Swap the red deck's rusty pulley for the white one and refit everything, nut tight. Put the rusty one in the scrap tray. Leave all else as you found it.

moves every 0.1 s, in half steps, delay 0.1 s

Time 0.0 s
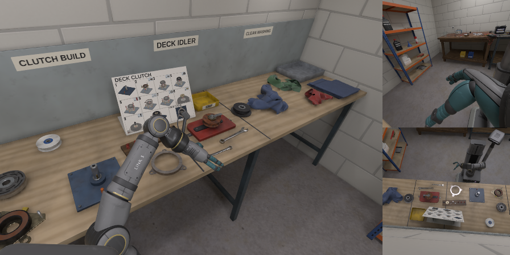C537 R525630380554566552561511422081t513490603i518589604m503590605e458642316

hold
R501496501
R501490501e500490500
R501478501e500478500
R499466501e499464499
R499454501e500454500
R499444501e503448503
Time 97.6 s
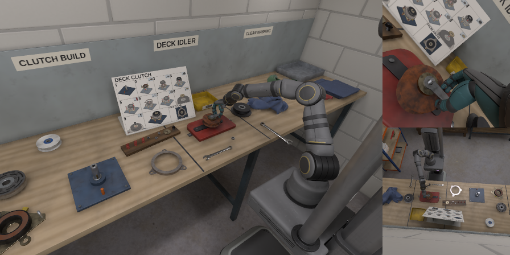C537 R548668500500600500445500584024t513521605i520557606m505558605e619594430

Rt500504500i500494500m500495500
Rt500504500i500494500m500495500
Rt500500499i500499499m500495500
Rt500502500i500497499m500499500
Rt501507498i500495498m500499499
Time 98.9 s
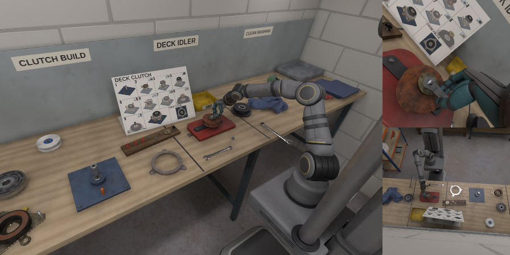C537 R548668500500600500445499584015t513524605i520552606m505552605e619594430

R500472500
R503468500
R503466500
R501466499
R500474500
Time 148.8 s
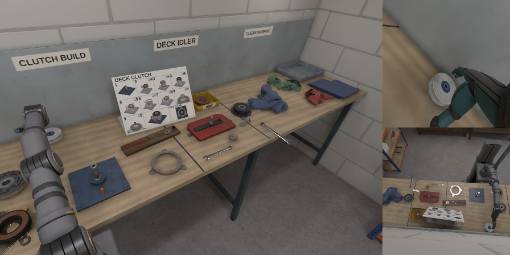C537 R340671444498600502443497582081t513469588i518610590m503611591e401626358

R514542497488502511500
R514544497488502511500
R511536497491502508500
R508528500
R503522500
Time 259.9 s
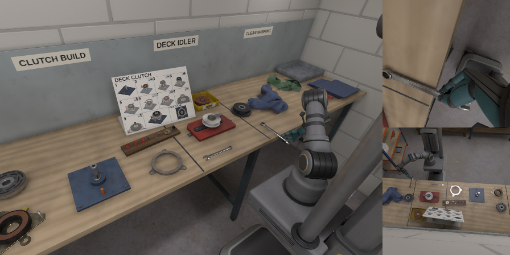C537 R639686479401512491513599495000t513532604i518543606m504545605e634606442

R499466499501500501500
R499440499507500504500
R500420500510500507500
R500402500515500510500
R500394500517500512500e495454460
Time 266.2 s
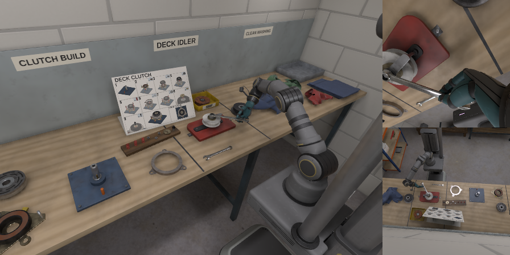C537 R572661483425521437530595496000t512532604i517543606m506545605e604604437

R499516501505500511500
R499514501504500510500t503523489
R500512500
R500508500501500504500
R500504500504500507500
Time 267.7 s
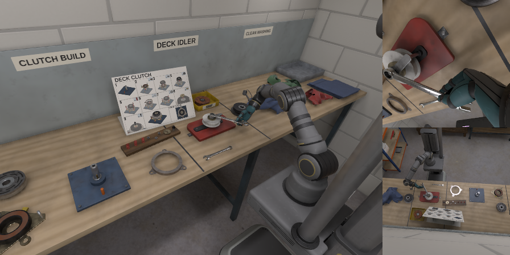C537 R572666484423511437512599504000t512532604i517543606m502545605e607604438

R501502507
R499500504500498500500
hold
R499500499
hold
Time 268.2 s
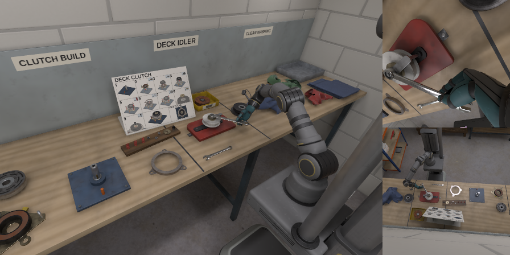C537 R572666484425512435513599504000t512532604i517543606m502544605e607605439

hold
R501498499
R500498500
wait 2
Rt505533482i498474485m502487493
Rt506535479i497473483m502486492
hold
Rm501486491
hold
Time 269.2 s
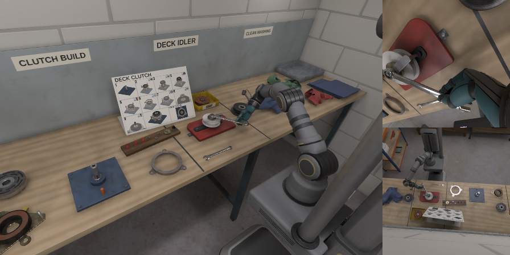C537 R572666484425512435513599504000t513532604i518543606m504544605e607605439

hold
R496500490500510500500
R493500479500518500500
R489498469500526500500
R486498466500528500500
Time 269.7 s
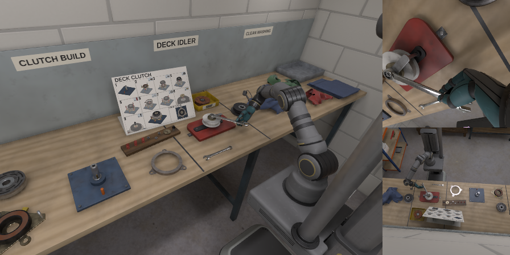C537 R572667483422512438513599504000t513532604i518542605m503544604e607603437

R486498469500528500500
R484500469500528500500
R482500467500528500500
R479498467499528499500
R477496467499530499500
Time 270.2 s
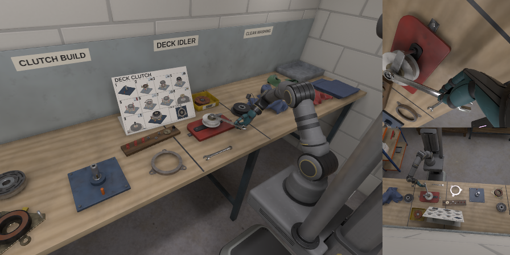C537 R569667477411512457513599501000t513532604i518542605m503544604e607594428

R475498468500528500500
R474498467500530500500
R472498468500528500500
R471498470500528500500
R469498471500526500500
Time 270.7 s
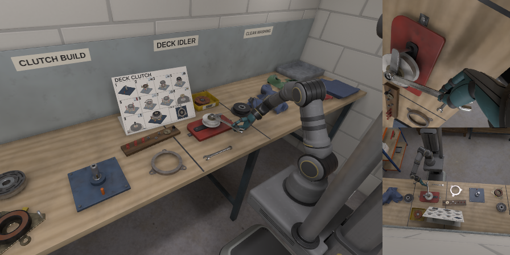C537 R566666472404513475514599498000t513532604i518543606m503544604e609587419

R472498477500520500500
hold
hold
hold
hold
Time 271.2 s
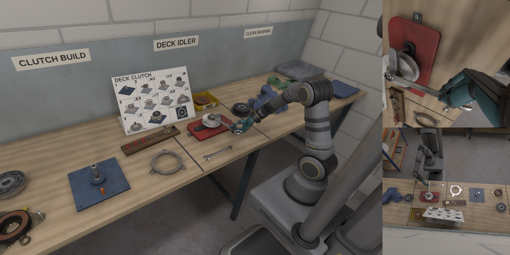C537 R563667469402513488513599497000t513532604i518543606m503544604e611583413

R487498496499500501500
R485498493499502501500
hold
R485498493500502500500
hold
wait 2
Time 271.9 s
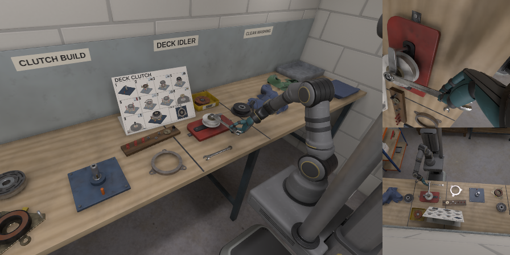C537 R562667469401512489513599496000t513532604i518543606m503544604e611583413

R486498494500502500500
R483498491500504500500
hold
hold
hold
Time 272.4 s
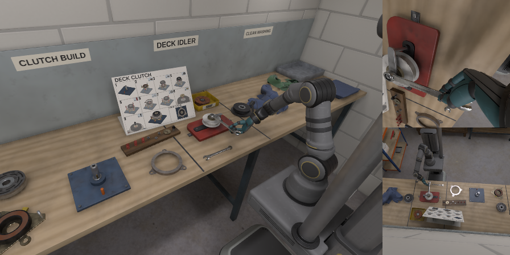C537 R562667468401513491513599496000t513532604i518543606m503544604e611583412

R489498497
hold
hold
R486498494500502500500
R483498494500504500500
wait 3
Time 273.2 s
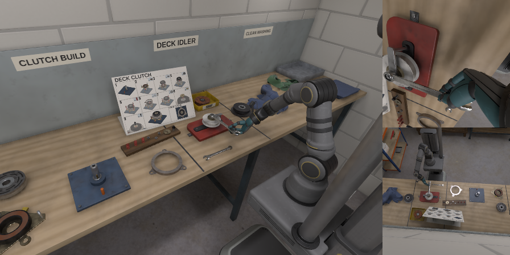C537 R561667468401513494513599496000t513532604i518543606m503544604e612582411

hold
R485498495499502501500
R483498494499504501500
hold
R483498494500502500500
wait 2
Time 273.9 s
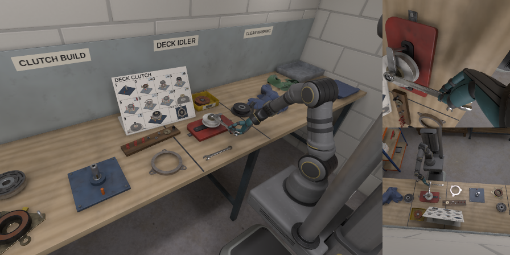C537 R560667467401512496513599495000t513532604i518543606m503544604e612582410

hold
R485498495500502500500
hold
R482496493500504500500
hold
hold
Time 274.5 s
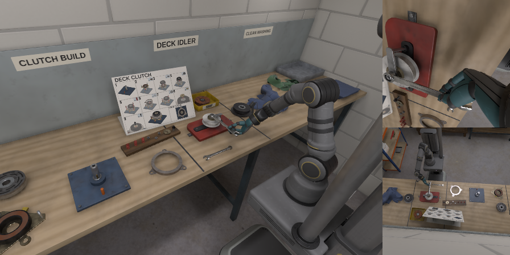C537 R560667467401513498513599495000t513532604i518543606m503544604e612581409

hold
R489498500500492500500
R497498506500484500500
R501498510499480501500
R504498513499480501500
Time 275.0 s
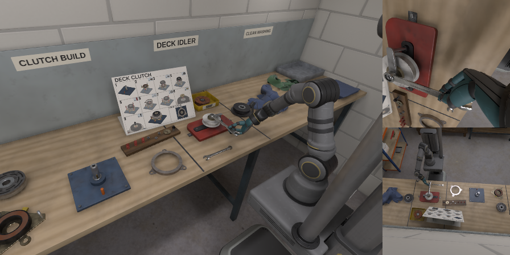C537 R560667467401513496513599496000t513532604i518543606m503544604e612582410

hold
R503498509500492500500
hold
hold
hold
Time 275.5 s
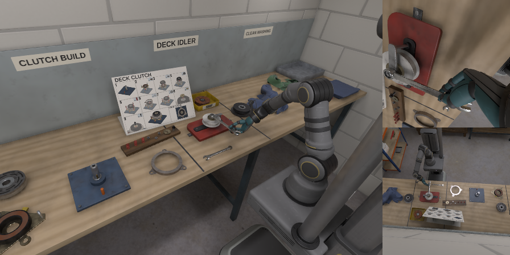C537 R561666468402513487513599496000t512532604i518543606m503544604e611583413

hold
R500500503511500509500t506531483i497475485m501487492
R500498503520500517500t506529485i497476487m501487493
R500498500526502524500t505527486i497477487m501488493
R500496500526502524500t504526487i498478488m500489494
R499498501521502519500m500491494
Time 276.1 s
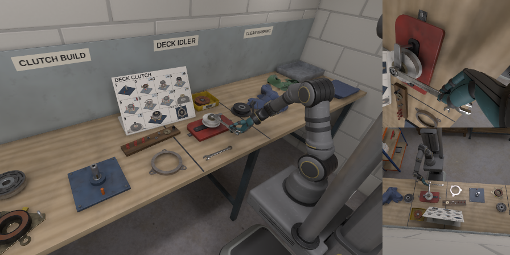C537 R562666468401506487506600504000t514532604i518543606m504543604e612583413

Rt503526488m502492495
Rt502525488i498479489m502493496
R497500503
hold
hold
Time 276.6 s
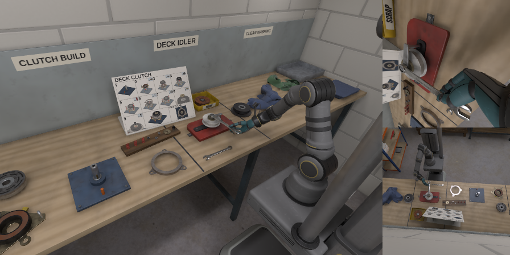C537 R562666468401500489498599513000t515531604i518543606m504542603e613583414

hold
R496498504t501525489i498480490m501494497
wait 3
R494498506
hold
Rt501526488m499495497
hold
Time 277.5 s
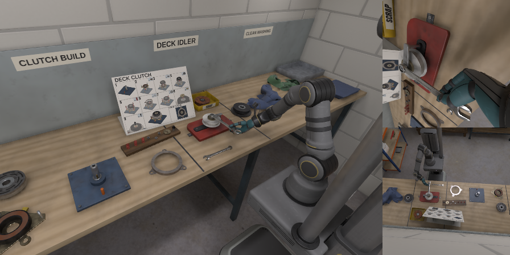C537 R561666468401499488498599513000t514530605i517543606m505542604e612583414

hold
R496502504501500507500e488506511
R496506504504500513500
R496506504504500513500
R499504504503500509500
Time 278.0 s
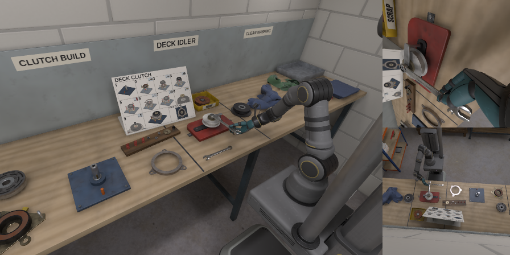C537 R561666468401496488494599514000t514530605i517543606m504542604e611584415

R499500504
hold
hold
R499498501
hold
hold
R499500501
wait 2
R500500500
Rt500526488m500496498
R500498500
hold
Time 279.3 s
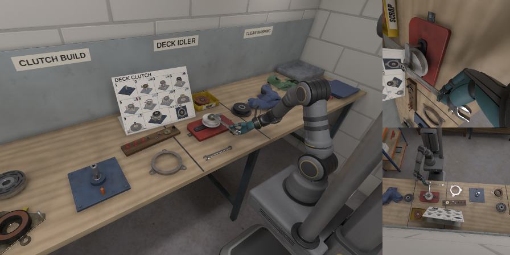C537 R561667468401493488492599515000t514531605i517543606m504542604e611584416

R500498500
hold
hold
R499500499500500508500
R500502500501500513500
R500502500501500513500
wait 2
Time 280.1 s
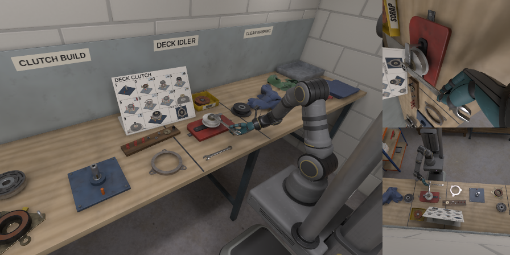C537 R561667468401489488488598515000t514531605i517543606m504542604e611585418

hold
hold
R500498503
Rt499526487m500496498
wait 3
R499498501503500500500
R499500501506500500500t498525488m501497498
hold
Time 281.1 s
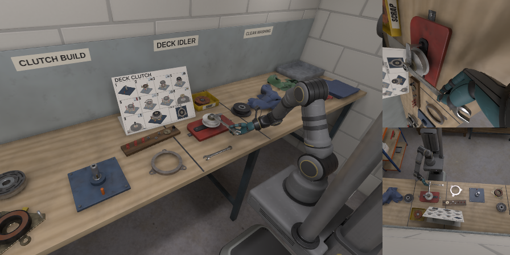C537 R561667468401487488486598515000t514531604i517543606m503542604e611586418

hold
R500498500
R500498500
hold
hold
R501500499
hold
R501498499
R501498499
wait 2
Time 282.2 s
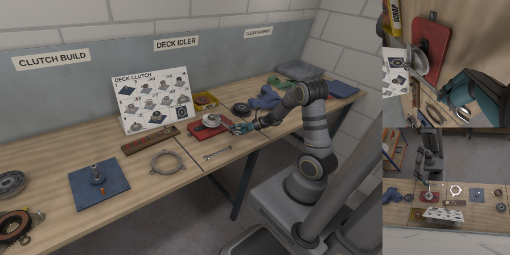C537 R561667468401488488486597517000t514531604i517544606m504542604e611585418

R501498499499500504500
R501496499494500508500
hold
R500498500
hold
hold
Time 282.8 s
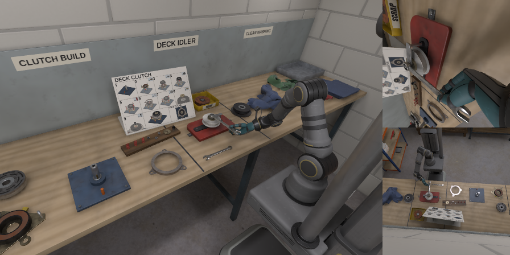C537 R561666468402485489483597515000t514531604i517544606m504542604e610586419

Rt498526487i498479489m499497499
hold
R500498503
Rt497525488i498480490
hold
R499498501
R499498501
R497498503
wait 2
R497500503503500500500
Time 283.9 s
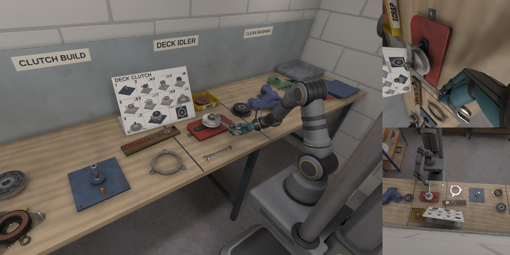C537 R561666468402484488483597515000t513531604i517544606m503542604e610586419

R499500501504500496500
Rm501498500
hold
hold
R500500500
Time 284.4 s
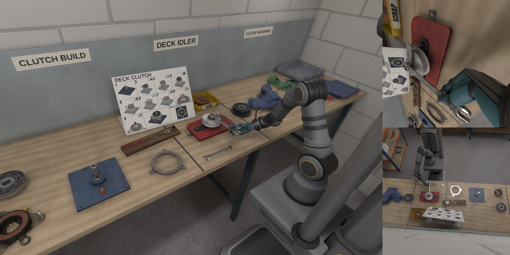C537 R561667468402487488485598516000t513531604i517544606m504543605e610586419

hold
hold
R500498500
hold
R501498499
Rt498526487i498479489m500497498
hold
hold
R501498499t497525488i498480490
hold
hold
R501500499500500503500
R501498499499500504500
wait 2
